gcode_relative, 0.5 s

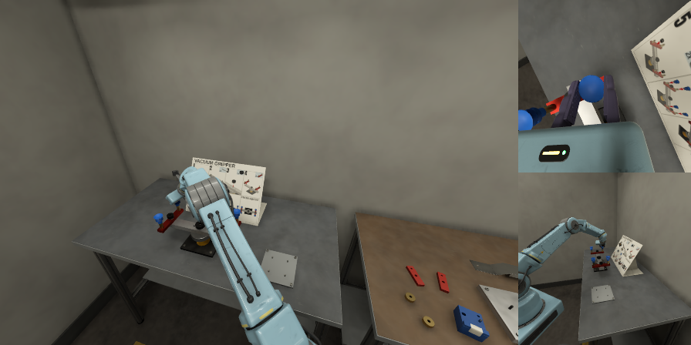R 844 -46 172, 62 22 -76, 35 -94 0, 34. Base. Camera 10 129 746, 68 -54 -50, -62 -79 0

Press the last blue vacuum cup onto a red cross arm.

G91 G1 X0.2 Y-0.2 Z11.4 A0.0 B0.0 C0.0 S25.3
